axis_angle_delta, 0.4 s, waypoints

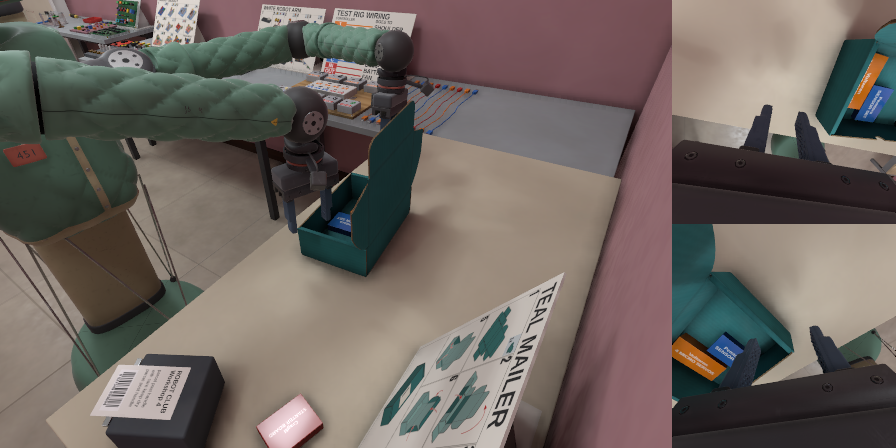R 714 278 125, 0 -4 -100, -23 -97 4, 62. L 622 632 124, 5 -14 -99, 26 -95 15, 30. Base. Camera 1189 -94 586, -57 53 -62, 71 70 -6

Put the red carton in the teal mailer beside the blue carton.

right position: 6.1 -10.5 -0.1; rotation: -0.10 -0.04 -0.99 25.6; gripper: 6.5
left position: 0.0 0.1 0.0
base: 0.0 0.0 0.0
